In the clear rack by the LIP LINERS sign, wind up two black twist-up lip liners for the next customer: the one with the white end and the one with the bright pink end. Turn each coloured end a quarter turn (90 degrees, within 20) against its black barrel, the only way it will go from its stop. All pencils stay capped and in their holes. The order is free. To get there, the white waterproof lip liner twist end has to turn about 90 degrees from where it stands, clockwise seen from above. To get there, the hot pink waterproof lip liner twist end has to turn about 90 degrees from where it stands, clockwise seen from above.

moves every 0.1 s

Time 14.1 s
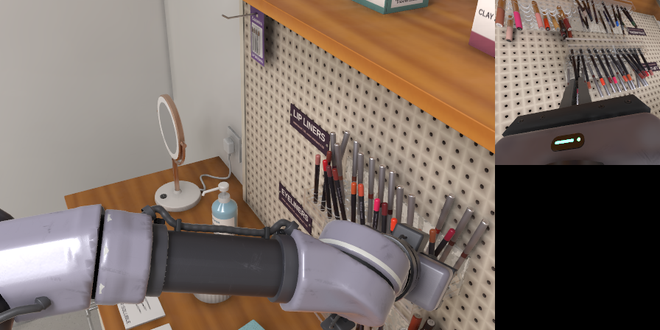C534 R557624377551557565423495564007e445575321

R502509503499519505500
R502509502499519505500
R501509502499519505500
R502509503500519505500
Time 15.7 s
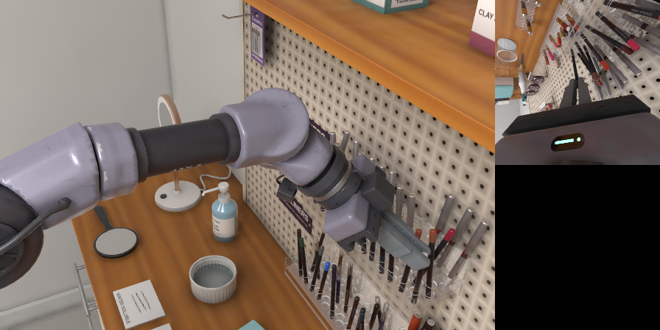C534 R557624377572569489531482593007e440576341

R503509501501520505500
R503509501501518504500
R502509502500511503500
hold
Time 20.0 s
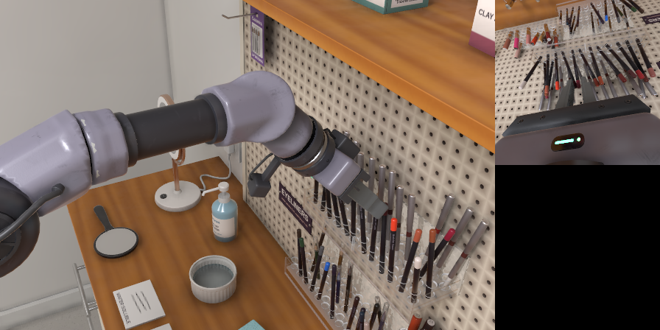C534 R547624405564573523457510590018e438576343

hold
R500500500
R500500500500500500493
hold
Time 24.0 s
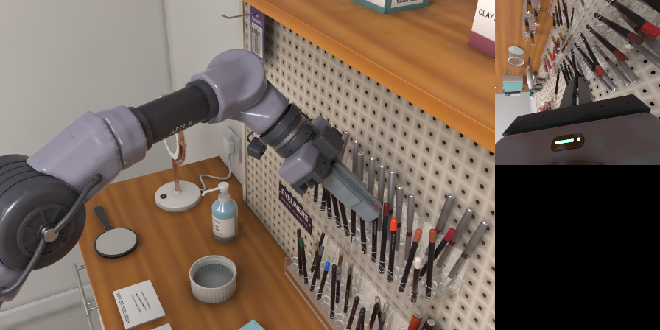C534 R546624401572566478537491592007e441588360

hold
hold
hold
hold
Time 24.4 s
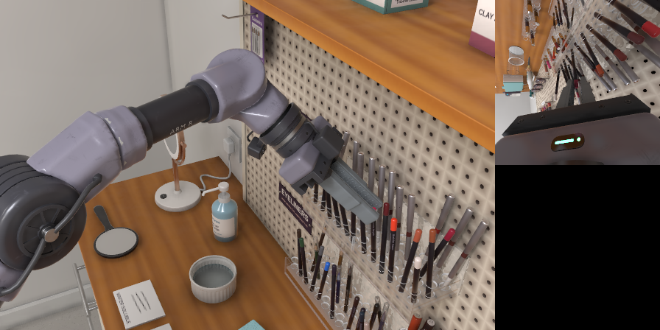C534 R546624401572566478537491592016e441588360

hold
R498498499499497500500
R496497498499492501514
R493496495498481502500
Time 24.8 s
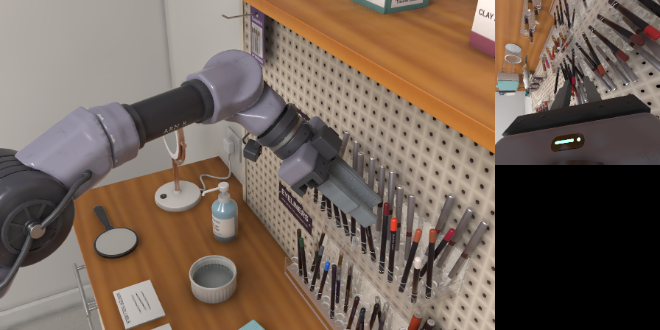C534 R545623401573566483528493596030e439585357

R491496494496471502500
R490496493495466502500
R490497494495464501500
R490498495495464499500
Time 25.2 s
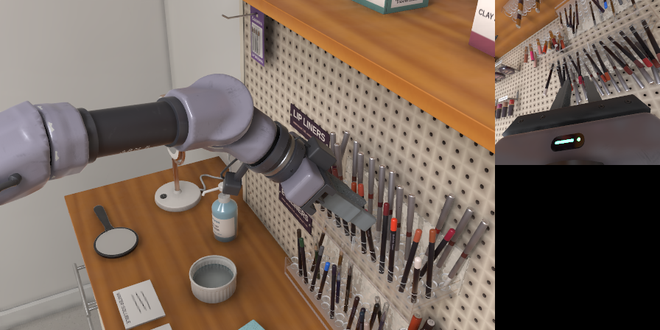C534 R542622398574567511485500599030e429570341

R490497494495465498500
R491497493496466497500
R493498493498468495500
R495499494499473495500
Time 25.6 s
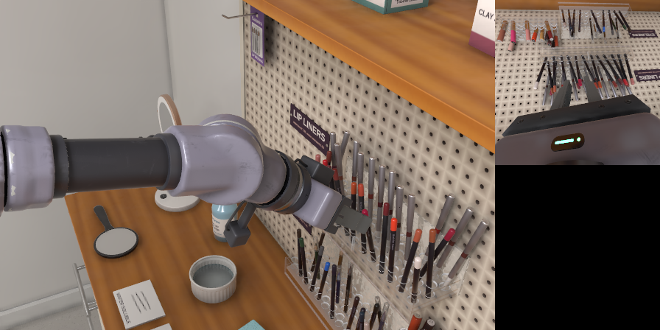C534 R538621395564565542440509579030e425565329

R497499495499478496500
R498499498500485497500
hold
hold
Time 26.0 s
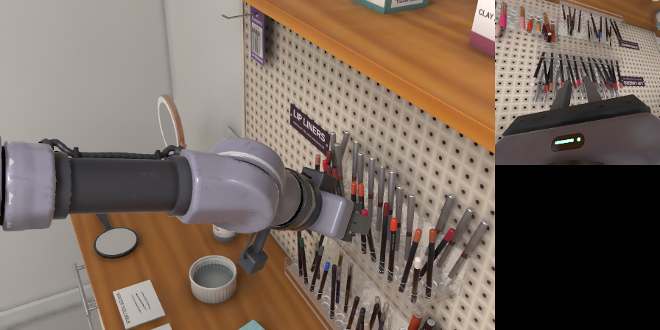C534 R537621394556562554424513564030e426565326

hold
R505503505500500500493
R509506510499500500500
R512507512498500500500
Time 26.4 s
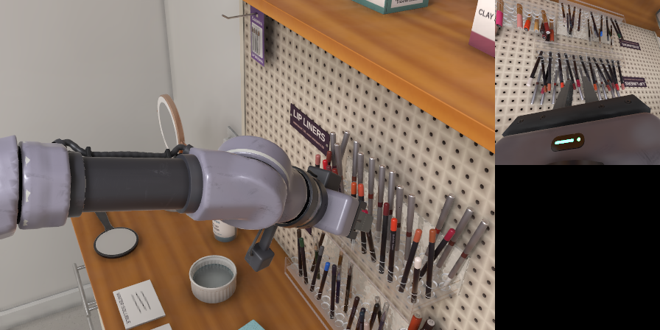C534 R539623397556563554424513564023e428566328

R511507511498500499495
R509505509
R507503507
hold
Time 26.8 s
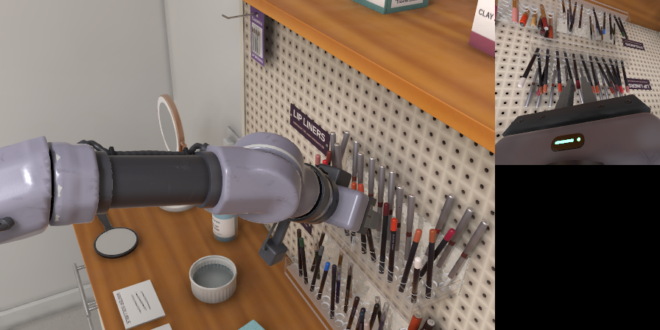C534 R543625400557563553424514564018e433569331

hold
hold
R500500500500500500493
hold
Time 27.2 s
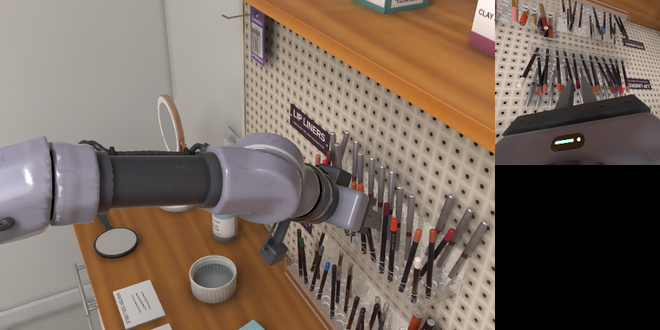C534 R543625400557563553424514564018e433569331

hold
hold
R500500500500500500496
hold
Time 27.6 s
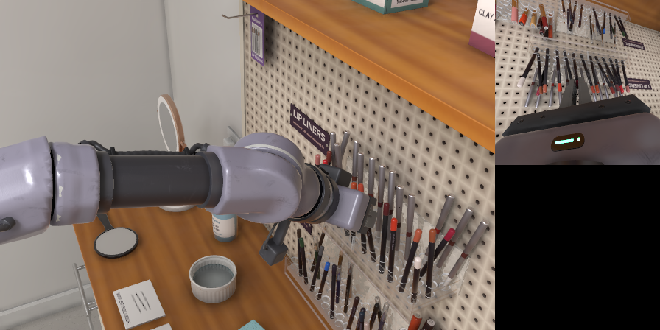C534 R543625400557563553424514564008e433569331

R500500500500500500497
hold
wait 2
R502499501500500503500
R505498501499500506500
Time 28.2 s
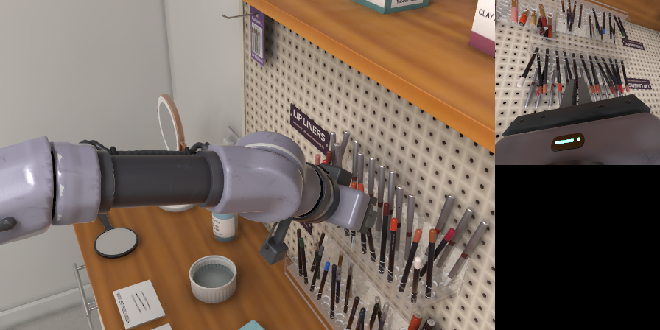C534 R543625400556563553424514564007e434569331

R506499501498500508500
R505500501498500507500
R504504501499500504500
R502509501500501501500
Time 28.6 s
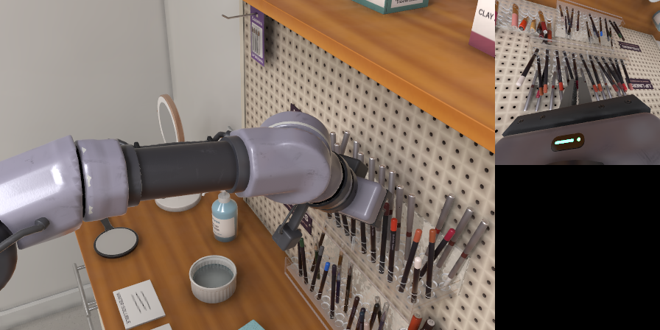C534 R545624401549570551423507564007e439573333

R501509501501506501500
R502509501501511502500
R503508502501515502500
R502509501502518502500
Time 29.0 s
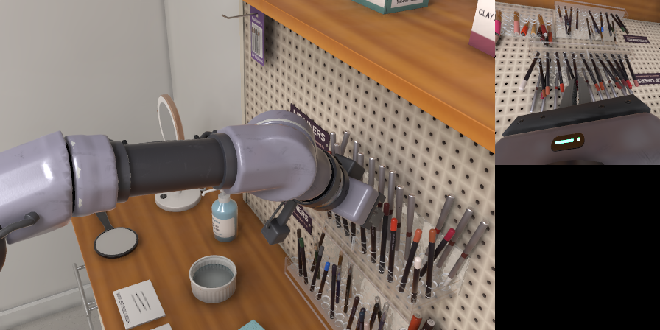C534 R545625401556569546433505574007e436572334

R502509502502519503500
R502508502502520503500
R502509502502520503500
R502509501502519503500
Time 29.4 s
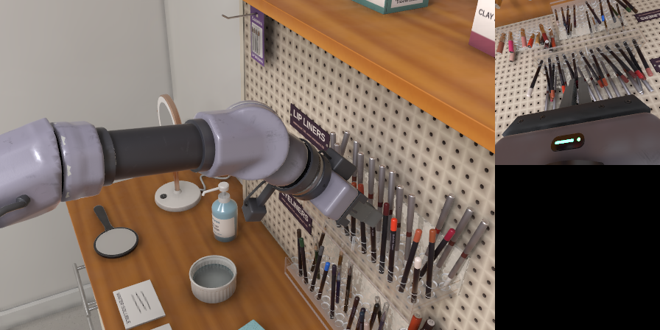C534 R545625401566568531457500590007e433571337

R502509501502519503500
R502509501502519503500
R502509502502519503500
R502509502502518503500
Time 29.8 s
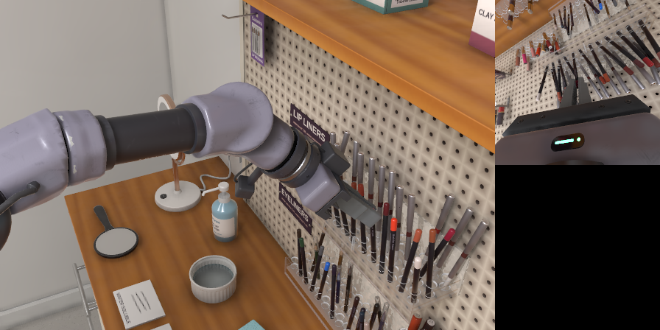C534 R545625401571569515484495599007e434573342

R502509501501512502500
hold
R502509501500501502500
hold
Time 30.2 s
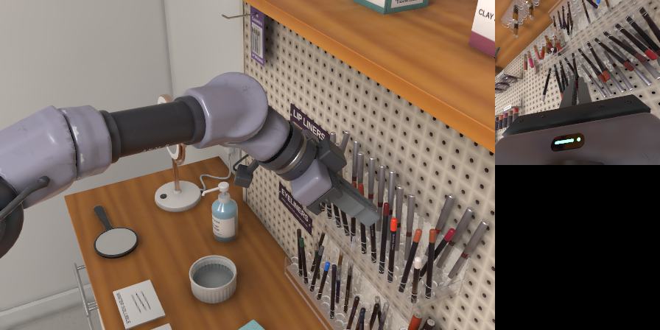C534 R545625401572569509495493600007e434574345

R502508501
R501504501
R501500500499500502509
R501499500
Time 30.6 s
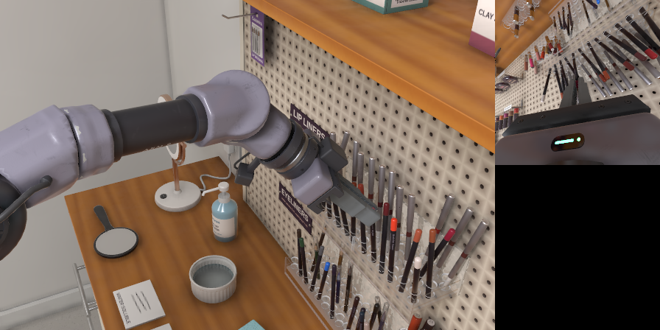C534 R545624401571570508495493600007e435575345

hold
hold
hold
hold
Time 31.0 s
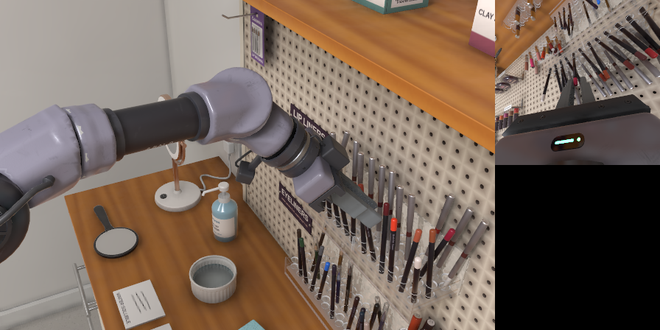C534 R545624401571570508495494600016e435575345

R498499500500499500500
R491494495500498500500
R483490489500497500524
R475489482500490500500
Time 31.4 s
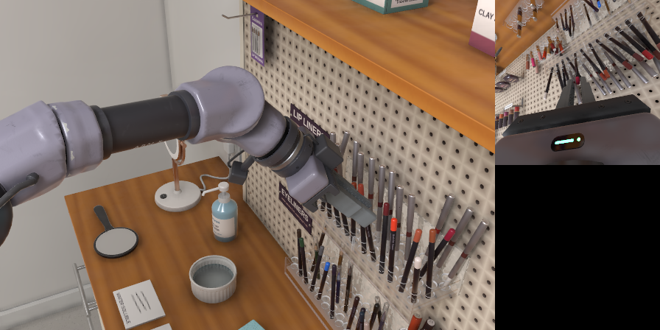C534 R543623399571570510493494600016e431571342

R470492476500483501500
R468495471500480501500
R469498470500480501500
R475499476500483501500
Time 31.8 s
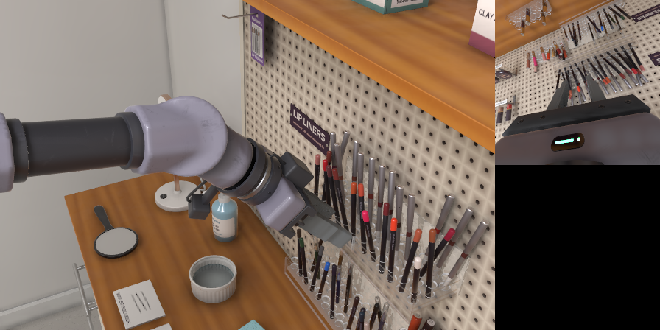C534 R528619387566570529465494594040e416562326

R482500483500487501500
R491501492
R497501498
R500501500
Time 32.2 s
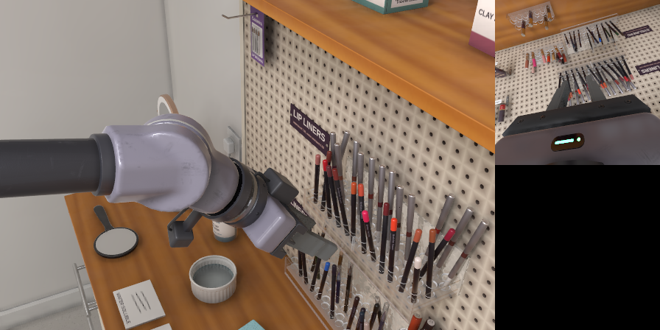C534 R523619382562570536455493589040e411561322

hold
hold
hold
hold
R500500500500499500500
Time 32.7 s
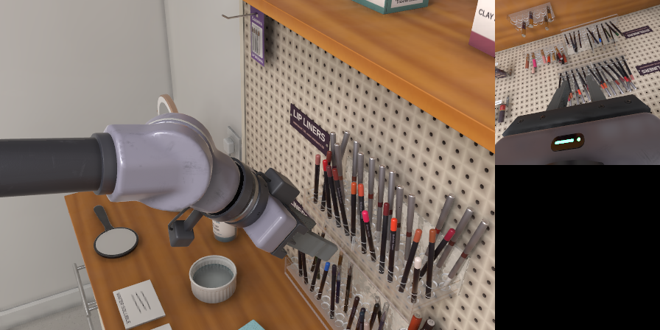C534 R523620382561570536455493589040e411561322

hold
hold
hold
hold
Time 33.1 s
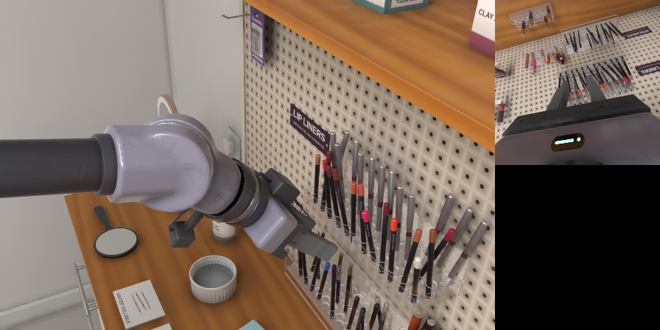C534 R523620382561570537454493589040e411561322

hold
hold
hold
hold
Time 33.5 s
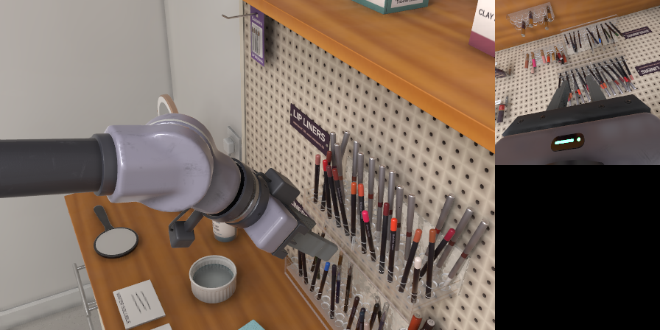C534 R523620382561570537454493589040e411561322

hold
hold
hold
hold
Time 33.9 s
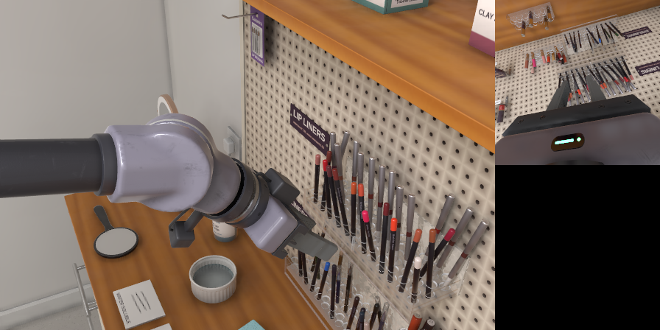C534 R523620382561570537454493589040e411561322

done
